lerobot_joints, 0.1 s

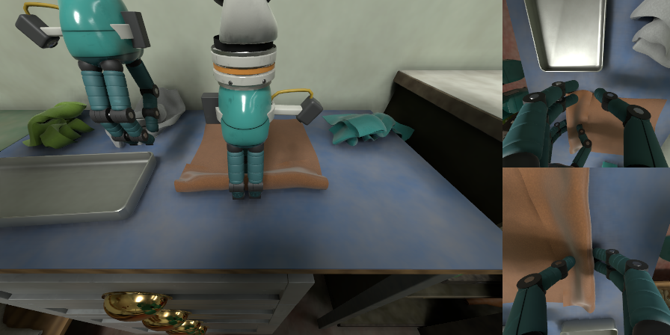R joints 80 28 -78 98 76 -84 -94, 384 7 844, 0 0 -100, -100 -1 0, 25, tips 0 -25 145, 12 17 146, -12 19 146. L joints 73 52 -63 103 85 -93 -115, 426 160 909, -8 0 -100, 100 0 -8, 23, tips 0 21 146, 12 -19 147, -12 -19 146. Torso joints 487. Base. Head 0 43. Camera 191 0 1049, 73 0 -68, 0 -100 0
{"right_j1.pos": 79.9, "right_j2.pos": 28.3, "right_j3.pos": -78.0, "right_j4.pos": 98.4, "right_j5.pos": 75.7, "right_j6.pos": -83.7, "right_j7.pos": -94.2, "right_grip.pos": 20, "right_thumb_x.pos": 0.0, "right_thumb_y.pos": -24.8, "right_thumb_z.pos": 144.9, "right_index_x.pos": 11.5, "right_index_y.pos": 16.5, "right_index_z.pos": 145.8, "right_middle_x.pos": -11.5, "right_middle_y.pos": 18.6, "right_middle_z.pos": 146.0, "left_j1.pos": 72.8, "left_j2.pos": 52.3, "left_j3.pos": -62.8, "left_j4.pos": 103.3, "left_j5.pos": 85.2, "left_j6.pos": -92.9, "left_j7.pos": -115.4, "left_grip.pos": 18, "left_thumb_x.pos": 0.0, "left_thumb_y.pos": 20.6, "left_thumb_z.pos": 145.7, "left_index_x.pos": 11.5, "left_index_y.pos": -19.2, "left_index_z.pos": 146.6, "left_middle_x.pos": -11.5, "left_middle_y.pos": -19.4, "left_middle_z.pos": 146.3, "t1.pos": 486.6, "forward.pos": 0.0, "left.pos": 0.0, "turn_left.pos": 0.0, "pan.pos": 0.1, "tilt.pos": 42.9}

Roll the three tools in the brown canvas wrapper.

{"right_j1.pos": 79.6, "right_j2.pos": 28.4, "right_j3.pos": -78.1, "right_j4.pos": 99.5, "right_j5.pos": 75.6, "right_j6.pos": -83.8, "right_j7.pos": -93.2, "right_grip.pos": 8, "right_thumb_x.pos": 0.0, "right_thumb_y.pos": -19.9, "right_thumb_z.pos": 143.9, "right_index_x.pos": 11.5, "right_index_y.pos": 15.3, "right_index_z.pos": 145.6, "right_middle_x.pos": -11.5, "right_middle_y.pos": 16.8, "right_middle_z.pos": 145.6, "left_j1.pos": 72.8, "left_j2.pos": 52.3, "left_j3.pos": -62.8, "left_j4.pos": 103.3, "left_j5.pos": 85.2, "left_j6.pos": -92.9, "left_j7.pos": -115.4, "left_grip.pos": 18, "left_thumb_x.pos": 0.0, "left_thumb_y.pos": 20.3, "left_thumb_z.pos": 145.6, "left_index_x.pos": 11.5, "left_index_y.pos": -19.8, "left_index_z.pos": 146.8, "left_middle_x.pos": -11.5, "left_middle_y.pos": -19.2, "left_middle_z.pos": 146.3, "t1.pos": 486.5, "forward.pos": -0.1, "left.pos": 0.0, "turn_left.pos": 0.0, "pan.pos": 0.2, "tilt.pos": 42.9}
